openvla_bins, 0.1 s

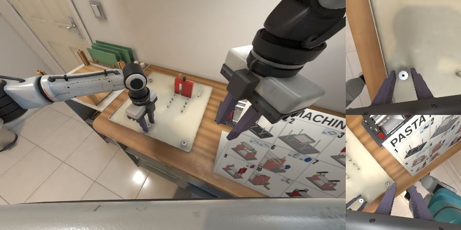R 136 30 300, 0 60 80, 33 75 -57, 37. L -111 47 555, 0 61 80, 44 -71 55, 41. Base. Camera 488, 0 -61 -80

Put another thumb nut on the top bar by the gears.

128 128 128 128 128 128 73 128 128 128 128 128 128 2 128 128 128
